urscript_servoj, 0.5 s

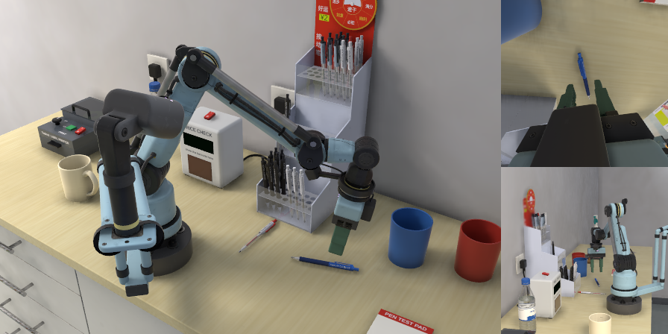R joints 18 30 126 2 100 9, 372 -115 970, -15 8 -99, -45 -90 0, 38. Camera 66 -976 1669, 13 86 -50, 99 -16 -2
servoj([0.3152, 0.5175, 2.1967, 0.0275, 1.7417, 0.1491])
rq_move(152)

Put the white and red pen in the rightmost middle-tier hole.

servoj([0.3101, 0.6447, 2.3593, 0.0290, 1.7411, 0.1541])
